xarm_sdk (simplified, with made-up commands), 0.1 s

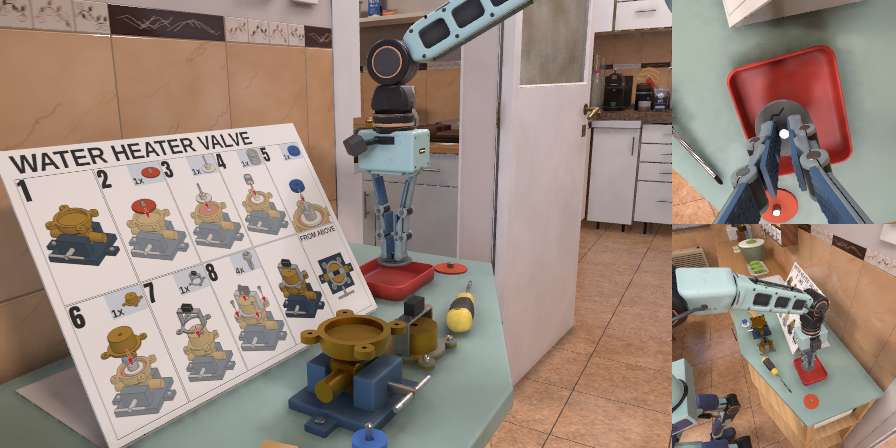R 558 -114 908, 0 0 -100, 99 -13 0, 11. Base. Camera 240 718 1157, 44 -87 -23, -90 -44 -3
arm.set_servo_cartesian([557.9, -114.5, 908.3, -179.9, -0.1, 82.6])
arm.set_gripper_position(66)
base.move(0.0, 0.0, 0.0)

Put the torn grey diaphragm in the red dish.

arm.set_servo_cartesian([557.9, -114.5, 903.8, -180.0, 0.0, 82.6])
arm.set_gripper_position(52)
base.move(-0.1, 0.0, 0.0)
